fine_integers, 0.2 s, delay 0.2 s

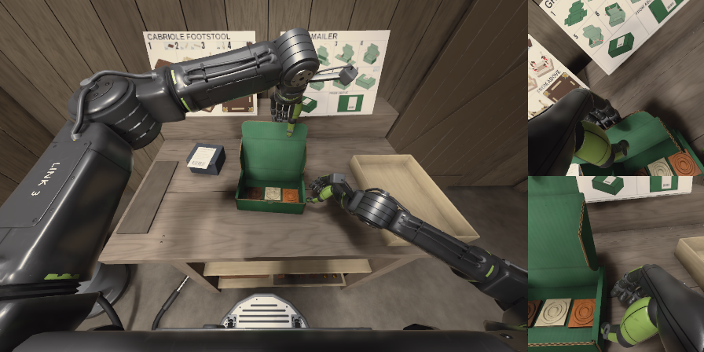R 445 -161 931, 24 57 -78, 92 -39 0, 40, tips 15 19 125, 21 74 125, 4 74 125, -12 75 121, -28 77 109. L 538 -75 1118, -3 0 -100, -100 5 3, 21, tips 15 -28 124, 21 -64 126, 4 -65 125, -12 -66 121, -27 -68 109. Base. Head 0 49. Camera 102 -2 1410, 66 0 -75, 0 -100 0
44546,-16135,93075,-22206,-14783,-7782,4033,1464,1902,12465,2084,7440,12519,424,7430,12527,-1236,7497,12138,-2783,7710,10916,53784,-7487,111760,21465,-22663,-393,2139,1524,-2828,12397,2107,-6446,12559,351,-6487,12524,-1209,-6558,12142,-2749,-6754,10931,0,0,0,-15,8508

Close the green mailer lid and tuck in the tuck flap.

44474,-16123,93123,-22208,-14751,-7796,4073,1538,1902,12466,2082,7445,12516,426,7487,12523,-1234,7503,12135,-2779,7728,10915,54311,-7514,111675,21410,-22602,-536,857,1528,-3260,12395,2107,-5503,12562,352,-5688,12522,-1208,-5832,12141,-2747,-5957,10929,0,-11,-1,-4,8483
